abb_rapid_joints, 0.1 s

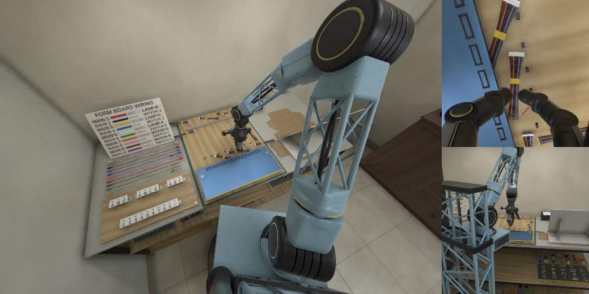R joints 5 34 29 120 -29 33 30, 583 174 73, -1 0 -100, 97 25 -1, 8, tips 0 -17 176, 30 123 159, 0 15 178, -30 124 157. Torso joints 487. Base. Head 7 54. Camera 13 212 827, 59 7 -81, 12 -99 0
MoveAbsJ [5.3,34.0,28.5,120.2,-29.0,33.2,29.6], vmax, fine, tool0;
g_MoveTo 7.9;
Set_thumb [0.0,-16.7,176.0];
Set_index [30.3,122.8,158.8];
Set_middle [0.0,14.5,178.0];
Set_ring [-30.3,124.4,157.2];
Set_torso [487.2];
Set_base [0.0,0.0,0.0];
Set_head [6.8,53.7];

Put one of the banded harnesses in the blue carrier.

MoveAbsJ [4.8,34.5,28.2,120.1,-29.2,32.8,29.9], vmax, fine, tool0;
g_MoveTo 8.0;
Set_thumb [0.0,-16.6,176.0];
Set_index [30.3,125.2,156.4];
Set_middle [0.0,14.9,177.8];
Set_ring [-30.3,124.3,157.3];
Set_base [0.1,0.0,0.0];
